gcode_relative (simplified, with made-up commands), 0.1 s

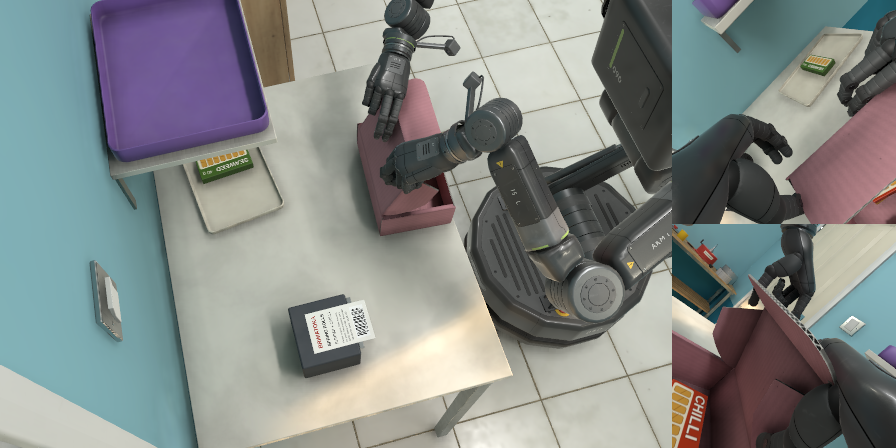R 548 -90 156, 41 47 -78, 29 74 60, 66, tips 16 3 124, 23 84 125, 7 84 125, -10 41 62, -21 39 57. L 540 59 205, 1 -3 -100, -97 25 -2, 41, tips 21 -20 124, 23 -76 126, 7 -76 125, -10 -40 66, -21 -39 59. Base. Camera 809 612 1249, -10 -43 -90, -97 25 -2

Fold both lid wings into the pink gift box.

T1 G91 G1 X8.0 Y2.7 Z-0.1 A0.0 B-0.1 C0.4 S48.1
T1 M100 (ring) 0.0 -0.1 -1.8
T2 G91 G1 X6.7 Y3.0 Z-0.1 A-0.1 B0.0 C0.3 S26.1
T2 M100 (thumb) -0.9 0.3 0.5
